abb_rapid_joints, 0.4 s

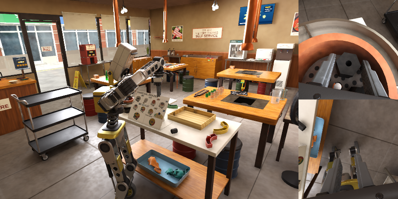R joints 128 34 -91 95 -56 107 -114, 380 -132 433, 1 0 -100, 0 -100 0, 24. L joints 68 123 -121 74 98 -88 154, -138 620 105, -61 -35 -71, -49 87 0, 45. Torso joints 475. Base. Camera 550 -1278 798, -19 93 -33, 98 19 -3
T_ROB_R: MoveAbsJ [128.5,34.2,-91.1,95.0,-56.0,106.7,-114.4], vmax, fine, tool0;
T_ROB_R: g_MoveTo 23.7;
T_ROB_L: MoveAbsJ [67.6,122.7,-120.6,73.8,98.5,-87.9,153.7], vmax, fine, tool0;
T_ROB_L: g_MoveTo 45.4;
Set_torso [474.6];
Set_base [0.0,0.0,0.0];

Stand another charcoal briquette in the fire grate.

T_ROB_R: MoveAbsJ [128.5,34.3,-91.1,95.1,-56.0,106.7,-114.4], vmax, fine, tool0;
T_ROB_L: MoveAbsJ [66.0,124.0,-118.0,74.9,98.3,-89.1,153.5], vmax, fine, tool0;
T_ROB_L: g_MoveTo 45.6;
Set_base [0.0,0.1,0.0];
